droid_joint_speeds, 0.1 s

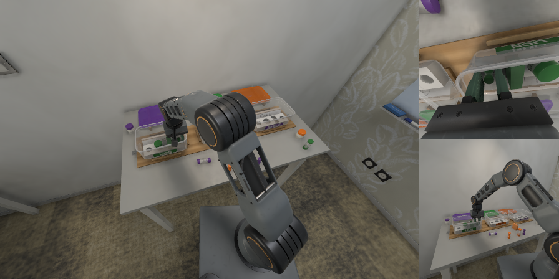R joints -35 37 88 0 55 20, 480 296 59, 0 0 -100, -27 96 0, 25. Torso joints 479. Base. Head -2 52. Camera 15 164 642, 61 -2 -79, -3 -100 0

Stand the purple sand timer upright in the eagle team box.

[0.00, -0.05, -0.01, 0.01, 0.06, 0.00, 0.66, 0.000, 0.000, 0.000, 0.00, 0.00, 0.00]
